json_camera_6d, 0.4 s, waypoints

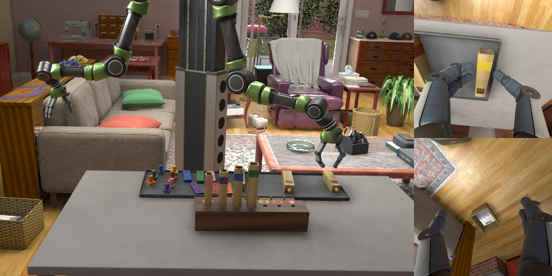R -748 -126 2307, -3 95 31, -53 25 -81, 126, tips 0 -75 146, 12 74 147, -12 74 147. L 495 106 1843, -7 99 13, 100 6 3, 36, tips 0 27 145, 12 -26 147, -12 -25 146. Base. Camera 722, 3 -95 -31
{"right": {"position": [-0.748, -0.126, 2.307], "rotation": [0.850, 0.185, -0.493, -0.526, 0.246, -0.814], "gripper": 0.126, "thumb": [0.000, -0.075, 0.146], "index": [0.012, 0.074, 0.147], "middle": [-0.012, 0.074, 0.147]}, "left": {"position": [0.495, 0.106, 1.843], "rotation": [-0.020, -0.131, 0.991, 0.998, 0.064, 0.029], "gripper": 0.036, "thumb": [0.000, 0.027, 0.145], "index": [0.012, -0.026, 0.147], "middle": [-0.012, -0.025, 0.146]}, "base": [0.000, 0.000, 0.000]}

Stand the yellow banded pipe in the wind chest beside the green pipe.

{"right": {"position": [-0.748, -0.126, 2.306], "rotation": [0.850, 0.185, -0.493, -0.526, 0.246, -0.814], "gripper": 0.126, "thumb": [0.000, -0.075, 0.146], "index": [0.012, 0.074, 0.147], "middle": [-0.012, 0.074, 0.147]}, "left": {"position": [0.498, 0.111, 1.849], "rotation": [0.015, -0.130, 0.991, 0.999, 0.032, -0.011], "gripper": 0.036, "thumb": [0.000, 0.029, 0.145], "index": [0.012, -0.028, 0.147], "middle": [-0.012, -0.027, 0.146]}, "base": [0.000, 0.000, 0.000]}
